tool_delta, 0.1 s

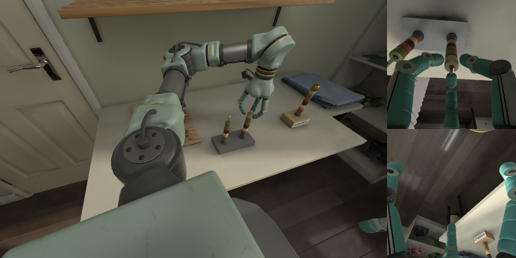R 406 324 49, 0 100 0, -38 0 92, 142, tips 0 -82 147, 71 41 147, -71 41 147. L 227 374 455, 0 100 0, 62 0 79, 28, tips 0 23 146, 19 -11 147, -19 -11 146. Base. Head 67 46. Camera 551, 0 72 69, 100 0 0

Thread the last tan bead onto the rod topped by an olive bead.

R500500500 L504500467500500500501t500500500i501499500m500500500 B500500500 E499500
